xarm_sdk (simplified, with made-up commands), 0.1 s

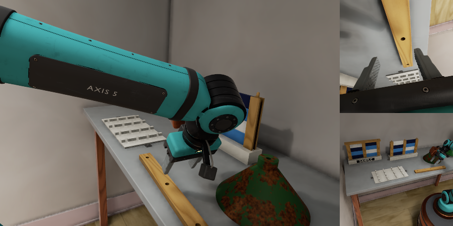R 349 -50 81, 25 47 -84, -89 46 -1, 64. Base. Camera -67 -318 371, 77 57 -30, 60 -80 5
arm.set_servo_cartesian([349.5, -49.6, 81.4, -179.5, 32.6, -117.3])
arm.set_gripper_position(491)
base.move(0.0, 0.0, 0.0)

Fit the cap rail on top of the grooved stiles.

arm.set_servo_cartesian([332.6, -41.4, 51.9, -179.8, 32.1, -117.5])
base.move(0.1, 0.1, 0.0)
